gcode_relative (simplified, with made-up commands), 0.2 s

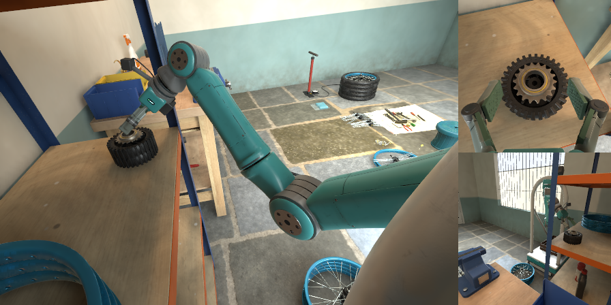R 845 550 1060, 19 78 -60, 97 -24 0, 85. Camera 269 352 1315, 81 -7 -58, -16 -98 -9

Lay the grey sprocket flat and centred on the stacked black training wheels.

G91 G1 X-5.8 Y-30.2 Z17.1 A-0.9 B0.0 C-0.8 S84.9
